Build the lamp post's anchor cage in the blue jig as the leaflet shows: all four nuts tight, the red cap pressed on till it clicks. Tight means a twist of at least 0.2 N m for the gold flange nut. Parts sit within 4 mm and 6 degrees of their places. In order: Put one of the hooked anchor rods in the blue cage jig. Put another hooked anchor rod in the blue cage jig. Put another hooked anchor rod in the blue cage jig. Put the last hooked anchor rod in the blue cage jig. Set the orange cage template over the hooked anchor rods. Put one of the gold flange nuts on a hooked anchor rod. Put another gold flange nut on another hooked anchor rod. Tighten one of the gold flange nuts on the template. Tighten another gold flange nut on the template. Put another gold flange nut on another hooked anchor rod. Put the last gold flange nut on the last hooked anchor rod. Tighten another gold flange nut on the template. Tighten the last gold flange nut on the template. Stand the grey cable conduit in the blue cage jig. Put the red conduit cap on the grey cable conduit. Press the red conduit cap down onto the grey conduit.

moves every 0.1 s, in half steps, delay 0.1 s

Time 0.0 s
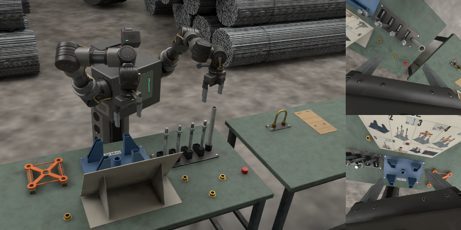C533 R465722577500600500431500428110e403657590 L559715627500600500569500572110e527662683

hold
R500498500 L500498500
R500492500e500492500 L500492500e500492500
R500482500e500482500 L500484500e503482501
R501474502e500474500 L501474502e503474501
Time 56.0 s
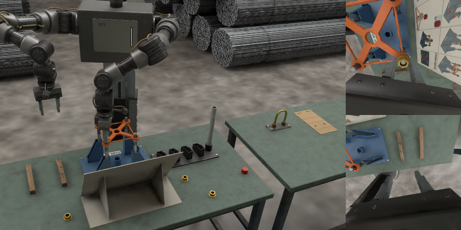C533 R375730597500600500411500454060e321636610 L439751581500600500502500400040e488648600

hold
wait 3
L501484502
L504468501e509470501
L528456501500494500500e532460499
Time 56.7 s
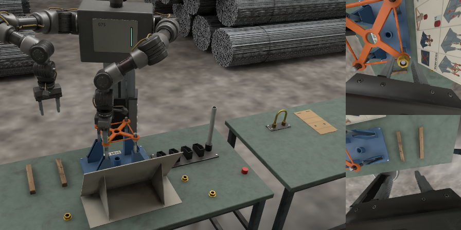C533 R375730597500600500411500454060e321636610 L439750581500600500502500400044e488648600

L556456503500488500500e561460498
L589474505501486502500e588474497
L614498504501486502500e606490499
L627514504500484500500e609500504
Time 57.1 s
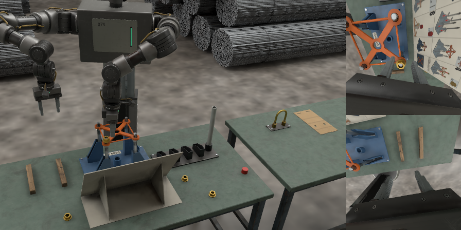C533 R374730597500600500411500454060e321636610 L450742581500600500509500400044e500640600

L625520505500484500500
L619526507502484499500
L617534507502484499500
L615542506500484500500
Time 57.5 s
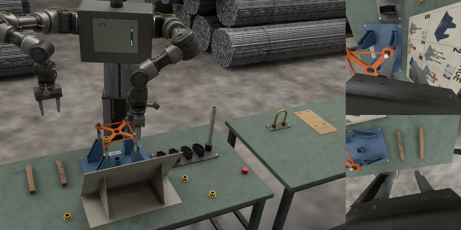C533 R375730597500600500411500454060e321636610 L477746582500600500521500402044e524641602

L612548505500484500500
L610558506500486500500e593564535
L608562504499486498500e587572537
L606568505499484498500e571560539
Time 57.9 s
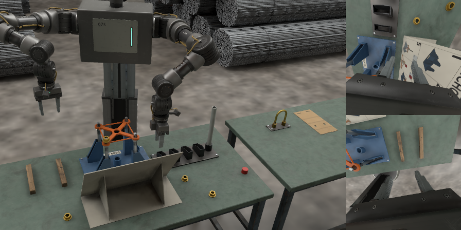C533 R375730597500600500411500454060e321636610 L501756584499600500532501405044e545651608

L599572505500484500500e563564541
L589580505500484500500
L578588504499484498500
L558598503499484498500
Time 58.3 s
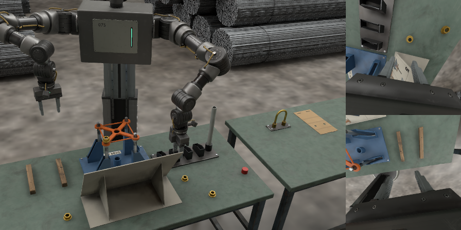C533 R375730597500600500411500454060e321637610 L523773585500600501543501410044e559665617

L537598502498486501500
L517578500498490501500
L504546499498492501500
L497520499
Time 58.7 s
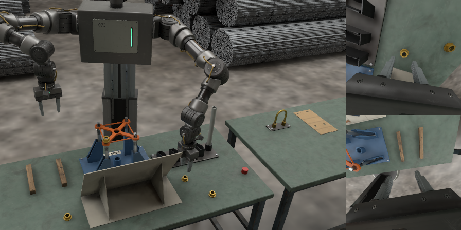C533 R375730597500600500411500454060e321637610 L533792585500600501552501415044e558679620

L498506501
hold
hold
L499514498500512500500
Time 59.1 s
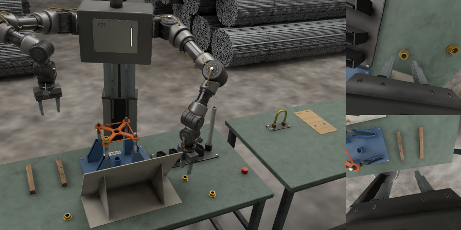C533 R375730597500600500411500454060e321637610 L533795585500600500554500416044e558681620

L499528498500522500500
L499540498499526498500
L501544497499526498500e473536501
L499540498500518500500
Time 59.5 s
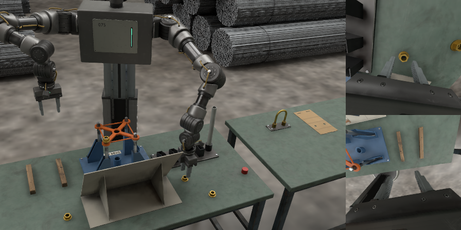C533 R375730597500600500411500454060e321637610 L533801585500600500542500409044e555684619

L501530502
L501518502
hold
hold
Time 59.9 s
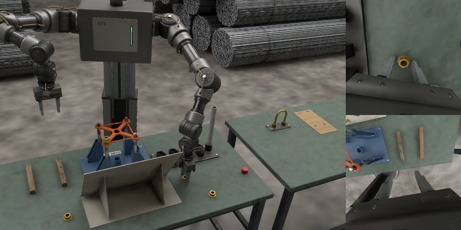C533 R375730597500600500411500454060e321636610 L533807585500600500535500406044e551690620

L500500500500500500460
L500500500500500500460
L498500501500500500460
hold
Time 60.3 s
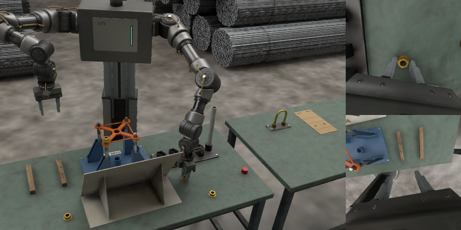C533 R375730597500600500411500454060e321636610 L533807584500600500535500406026e551690620

hold
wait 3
R510502499500478500480 L501482502
R520504495500452500500 L499462503500498500500
R532506493500428500500 L489432506500496500500
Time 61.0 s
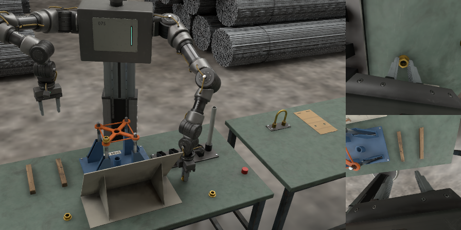C533 R375730597500600500414500449060e322636609 L532806585500600500535500406023e551689620

R539506490500410500500e541496477 L472410516500494500500
R541508490500402500500 L449406529500492500500
R541508490500402500500 L427412541502492499500e509448490
R541508490500402500500 L419416546502492499500e494454483
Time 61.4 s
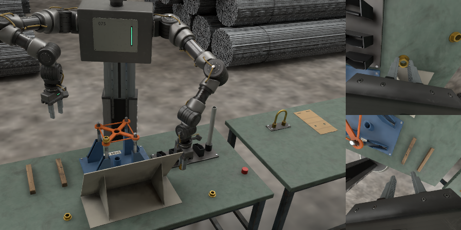C533 R383732595500600500461500408040e330636605 L526789588500600499539499408023e559678620

R539508490500400500500 L413416548503492501500e484462480
R539508490500400500500 L413420548503492501500e477466476
R541506490499400498500 L415420547502492499500e463464468
R543506489499402498500 L415420547502492499500e453460464
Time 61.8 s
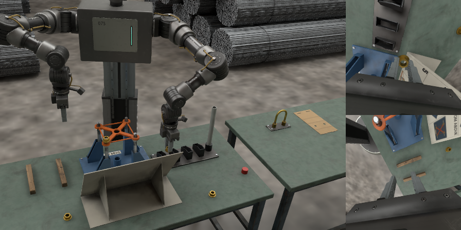C533 R392734592499600500535501406040e340636600 L508771598500600500544500410023e557669616

R541508490500400500500 L411420548502492499500e441456459
R539508490500400500500 L408428552502492499500e422442453
R540508488499402498500 L406436552502490499500e405438453
R540508488499400498500 L401444556502490499500
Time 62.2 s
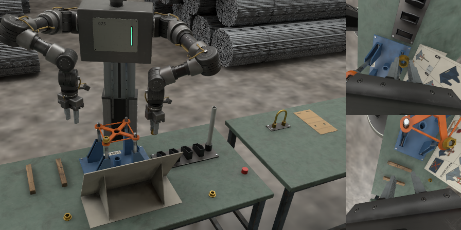C533 R401735590499600501589501455040e349636597 L490754608500600500550500413023e544659608

R541508490499400498500 L396456560502492499500e377450463
R542508492500402500500e549490493 L400470559500492500500e367454471
R541506490500402500500e553486494 L407478554500492500500e378472484
R541506490499400498500e549490495 L427488541e411492493
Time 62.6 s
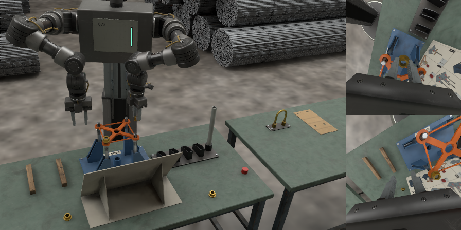C533 R410737588500600500596500528040e360635595 L468744620501600500556499417023e517648600

R543508491499400498500 L456498526503498501500e448500497
R545506488500402500500 L481498511e478498499
R545508488500400500500 Le496502499
R543508489499400498500
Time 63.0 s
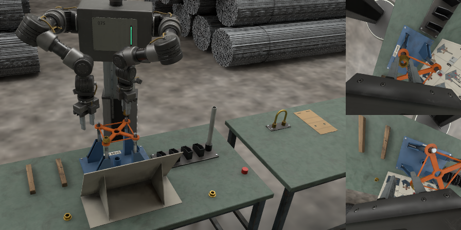C533 R419739585500600500551500586040e372632595 L457743627500600501558500418023e503647599

R541506490499400498500
R539506490500400500500e546502503
R539508490500402500500e541510502 L498500501
R543508489499402498500e532520499
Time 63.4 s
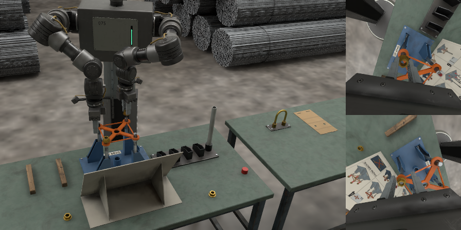C533 R429740583500600500478500597040e382632595 L457743626500600501558500418023e504647599

R543508489500402500500e537514502
R533506491500418500500e538502506
R523504494500442500500
R512502498500468500500
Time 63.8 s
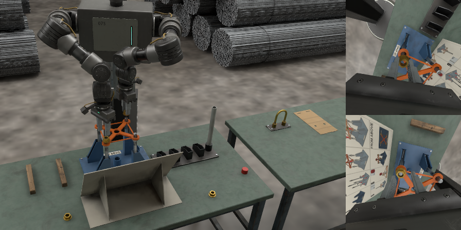C533 R437742581500600500421500561040e390634596 L457743626500600501558500418023e504647599

hold
hold
hold
R502510499 L501512502500482500500
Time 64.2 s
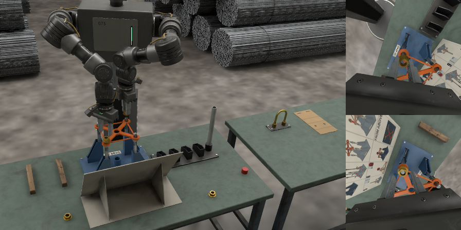C533 R439742580500600500413500549040e393634596 L457743627500600501558500418023e504647599

R503520501 L501526502498468501500
R503528501500498500500 L499530503498474501500
R502532499 L498526501500488500500
R500528500 L500522500500496500500
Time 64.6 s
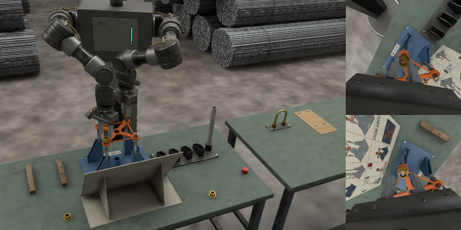C533 R439746580500600500413500549040e394637596 L457747627500600500570500428023e503652599

R499520503499500498460 L500520500
R500510500 L501512502
R500504500 L501504502
hold
